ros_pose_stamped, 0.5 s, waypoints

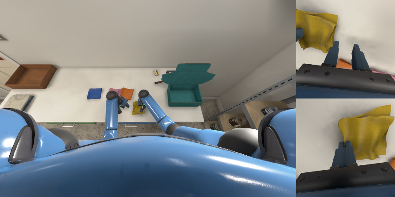R 435 37 37, -1 2 -100, 0 100 2, 4. L 424 194 72, 7 -21 -98, 1 98 -21, 34. Base. Head 0 63. Camera 94 0 872, 46 0 -89, 0 -100 0
right_pose: {position: {x: 0.4350, y: 0.0367, z: 0.0366}, orientation: {x: -0.002, y: -1.000, z: -0.012, w: 0.004}}
right_gripper: {position: 0.0038}
left_pose: {position: {x: 0.4238, y: 0.1936, z: 0.0723}, orientation: {x: 0.001, y: 0.994, z: -0.104, w: 0.034}}
left_gripper: {position: 0.0336}
base: {forward: 0.0000, left: 0.0000, turn_left: 0.000}
head: {pan: 0.000, tilt: 1.098}

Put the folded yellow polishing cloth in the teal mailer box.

right_pose: {position: {x: 0.4621, y: -0.0212, z: 0.1704}, orientation: {x: -0.002, y: -0.997, z: -0.002, w: -0.075}}
right_gripper: {position: 0.0058}
left_pose: {position: {x: 0.4237, y: 0.1934, z: 0.0723}, orientation: {x: 0.001, y: 0.994, z: -0.104, w: 0.034}}
base: {forward: -0.0001, left: -0.0002, turn_left: 0.000}
